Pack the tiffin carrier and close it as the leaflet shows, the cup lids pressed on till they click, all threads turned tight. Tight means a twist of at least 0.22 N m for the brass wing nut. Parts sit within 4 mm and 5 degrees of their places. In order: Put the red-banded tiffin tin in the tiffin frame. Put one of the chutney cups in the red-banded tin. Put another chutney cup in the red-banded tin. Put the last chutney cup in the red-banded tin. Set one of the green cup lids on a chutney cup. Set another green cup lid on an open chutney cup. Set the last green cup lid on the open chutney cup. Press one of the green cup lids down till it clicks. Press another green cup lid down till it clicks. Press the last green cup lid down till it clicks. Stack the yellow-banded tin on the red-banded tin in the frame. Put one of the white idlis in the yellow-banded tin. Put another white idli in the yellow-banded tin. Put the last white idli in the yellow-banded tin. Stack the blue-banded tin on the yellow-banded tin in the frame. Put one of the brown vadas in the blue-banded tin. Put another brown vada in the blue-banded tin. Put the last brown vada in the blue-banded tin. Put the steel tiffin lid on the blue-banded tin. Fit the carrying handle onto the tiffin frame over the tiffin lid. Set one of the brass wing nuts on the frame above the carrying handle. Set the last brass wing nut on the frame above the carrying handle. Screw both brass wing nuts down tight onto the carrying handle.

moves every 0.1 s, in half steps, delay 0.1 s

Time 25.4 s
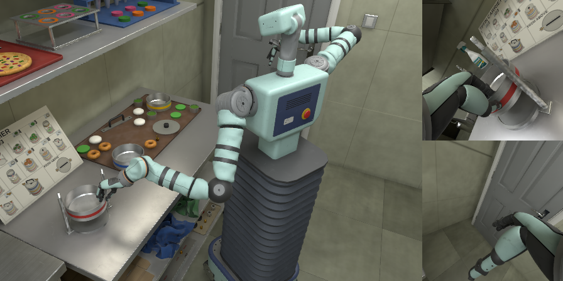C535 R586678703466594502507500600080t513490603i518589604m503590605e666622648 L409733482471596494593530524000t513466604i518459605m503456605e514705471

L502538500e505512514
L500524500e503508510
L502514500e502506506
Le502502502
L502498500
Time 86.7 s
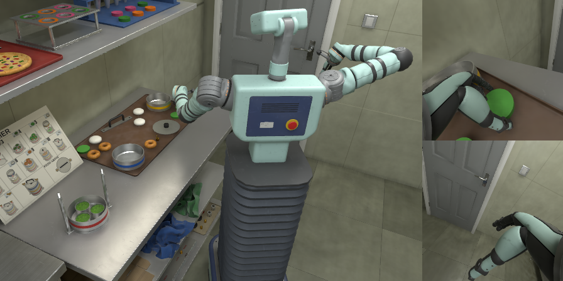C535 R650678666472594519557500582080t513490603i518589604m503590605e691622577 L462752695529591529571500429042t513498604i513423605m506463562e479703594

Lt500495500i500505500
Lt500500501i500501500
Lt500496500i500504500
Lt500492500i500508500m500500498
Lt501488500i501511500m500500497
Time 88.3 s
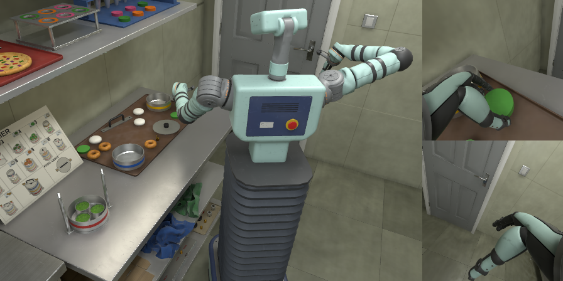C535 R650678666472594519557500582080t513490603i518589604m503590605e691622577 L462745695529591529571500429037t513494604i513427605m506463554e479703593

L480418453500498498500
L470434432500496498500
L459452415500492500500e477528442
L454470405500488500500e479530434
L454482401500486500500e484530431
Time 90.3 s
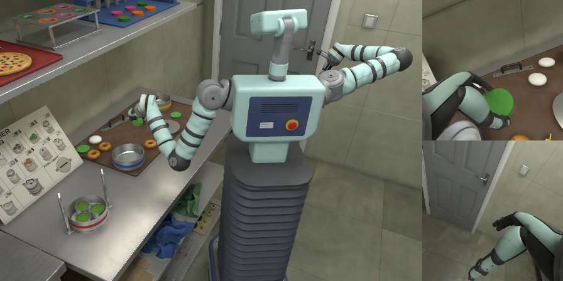C535 R650678666472594519557500582080t513490603i518589604m503590605e691622578 L418720599509591540597500478037t513494604i513427605m506463554e475718525

L460488401500476500500t501489500m500499499
L462486401498476500500
L464486401498476500500
L466486400500474500500
L466486398500474500500
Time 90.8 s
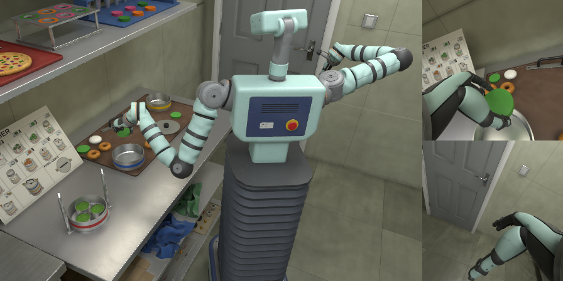C535 R650678666472594519557500582080t513490603i518589604m503590605e691622578 L407717571500591541600499500037t513494604i513427606m506462553e478714511

L466486398498474500500
L468484400498474500500
L470484400500474500500
L472484400500474500500
L472486400498474502500
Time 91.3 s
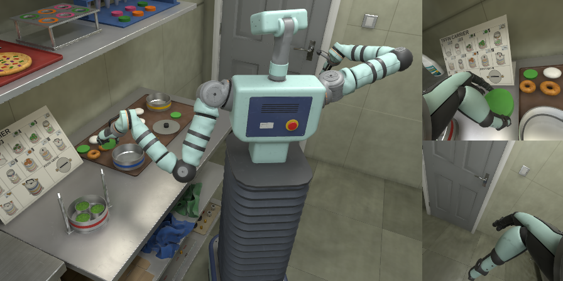C535 R650678666472594519557500582080t513490603i518589604m503590605e691622578 L398713543491591540597499525037t513494604i513427606m506462553e481709499

L472486400498476502500
L474488398498476500500e504484480
L476490398500476500500e501484482
L476494398500478500500e500484480
L476500400498478500500
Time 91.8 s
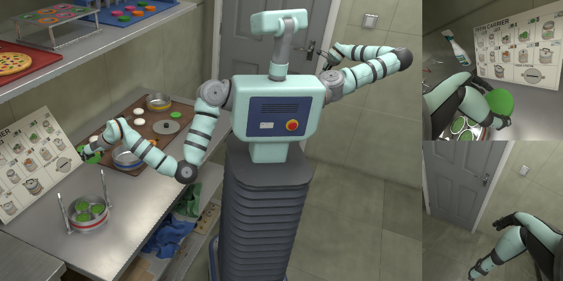C535 R650678666472594519557500582080t513490603i518589604m503590605e691622578 L390710514481591537588499547037t513494604i513427606m506462553e483704492

L478514403498480500500
L483530411498482500500
L489556433498482500500
L494580456498484500500
L498586478498486500500
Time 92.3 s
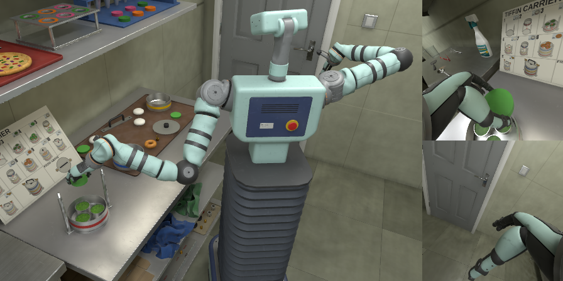C535 R650678665472594520557500582080t513490603i518589604m503590605e691622578 L385717488475591533578499562037t513494604i513427606m506462553e484702489

L501578490498488500500
L502556498
L502534500500496500500
L502514500
L502502500
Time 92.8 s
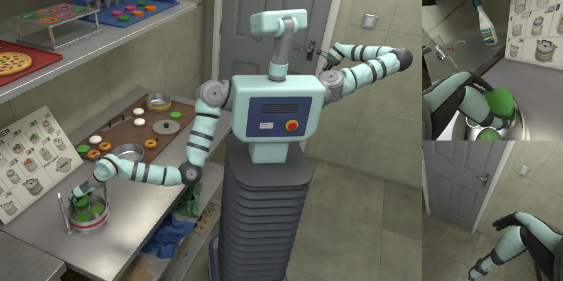C535 R650678666472594519557500582080t513490603i518589604m503590605e691622578 L385735485473591530573499569037t513494604i513427606m506462553e487707495

L500498502
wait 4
L500496502
hold
hold
L498504502
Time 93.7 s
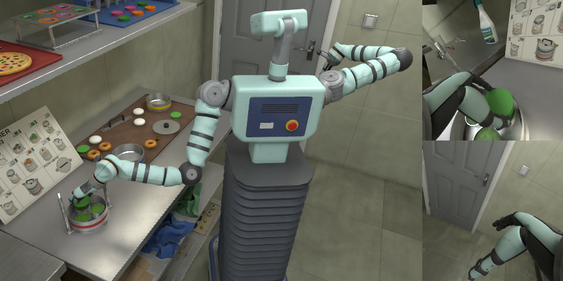C535 R650678666472594519557500582080t513490603i518589604m503590605e691622578 L385736485472591530572499569037t513494604i513427606m506462553e487708495

L498512502498500502500
L498518502
L500522502
L500518502
L500510502
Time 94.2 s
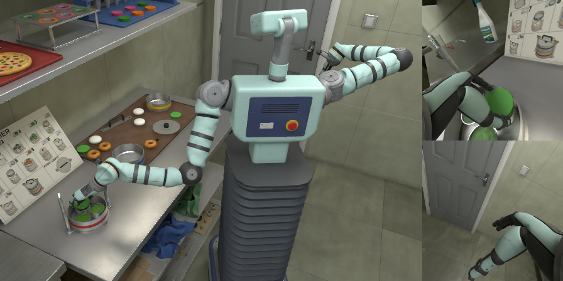C535 R650678666472594519557500582080t513490603i518589604m503590605e691622578 L385740485472591529572500569037t513494604i513427606m506462553e487709496

Lt502488500
hold
hold
hold
L500502500
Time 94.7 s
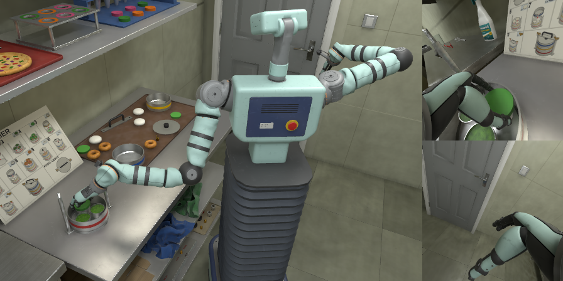C535 R650678666472594519557500582080t513490603i518589604m503590605e691622578 L385741485472591529572500569037t514494605i513427606m506462553e487709497

L502508498
L502508498
L500506500t500492500i500508500
L500504502t500497500i500503500
Lt500501500i500499500
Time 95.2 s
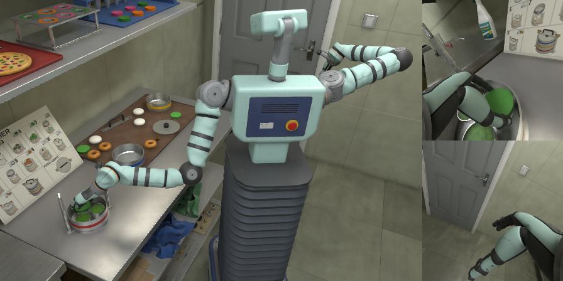C535 R650678666472594519557500582080t513490603i518589604m503590605e691622578 L385744485472591529572500569037t514494605i513427606m506462553e487709497

Lt500501500i500499500
L500498500t500502500i500498500
Lt500502500i500498500
Lt500502500i500498500
Lm500500501
Lt499501500i500499500m500501505
Lt499501500i500499500
Lm500500505
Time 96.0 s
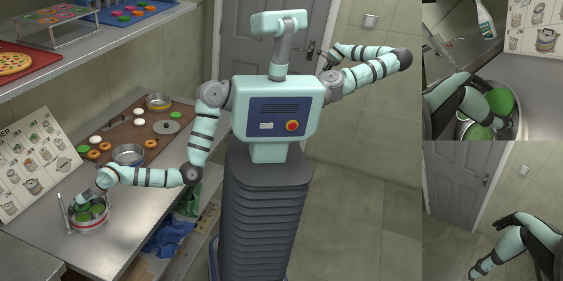C535 R650678666472594519557500582080t513490603i518589604m503590605e691622578 L385744485472591529572500569043t514498605i513423605m506462554e487710497

Lm499500505
hold
L500496500m500501504
L500486502
L500472502
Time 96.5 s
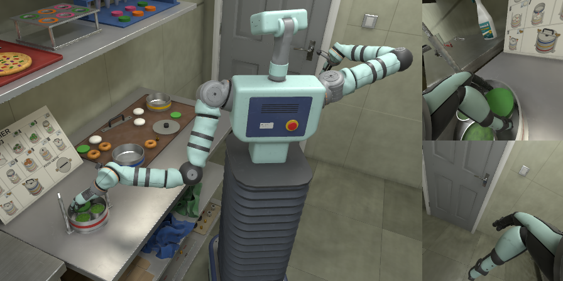C535 R650678666472594519557500582080t513490603i518589604m503590605e691622578 L385744485472591529572500569043t513499605i513423605m505463561e487709497

L500452502500502498500
L498430504498508498500t500503500i500496500
L495412510494518496500t500504500e482470473
L492402521491528493500e471458466
L487410539489536491500i500499500e463452465
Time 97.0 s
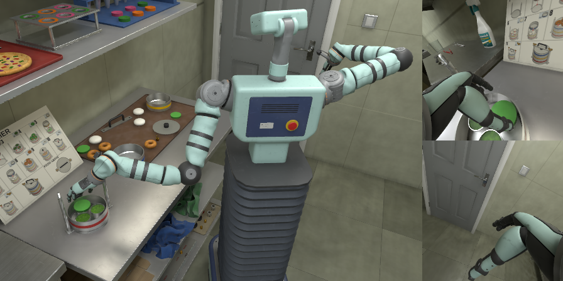C535 R650678666472594519557500582080t513490603i518589604m503590605e691622578 L384729486475592529577501564047t513501605i513420605m506464563e485705493

L483426560487542491500e456456473
L480448580485548491500e453464490
L480472596485550493500
L480490602486552495500
L480504604484556497500
